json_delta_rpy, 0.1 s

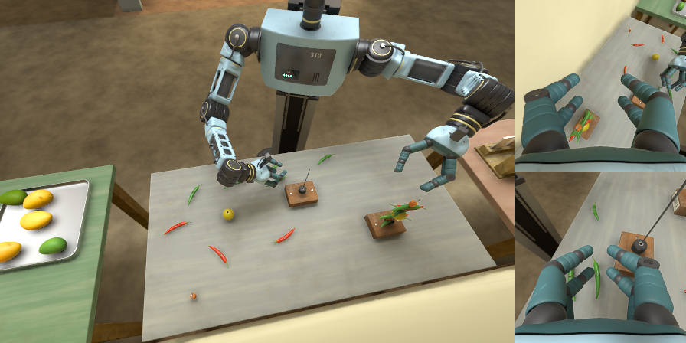R 425 -19 959, -51 65 -56, 79 61 0, 18, tips 19 -17 131, 19 17 132, -19 17 131, -19 -17 131. L 527 312 1214, 63 -44 -64, -57 -82 0, 55, tips 19 35 131, 19 -36 131, -19 -35 131, -19 35 131. Base. Camera 889 -2 1719, -51 -11 -86, -21 98 0

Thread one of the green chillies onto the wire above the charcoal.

{"right": {"position": {"x": -2.9, "y": 1.0, "z": -7.8}, "rotation": {"roll": 0.0, "pitch": 0.0, "yaw": 1.2}}, "left": {"grip": 0.50}}
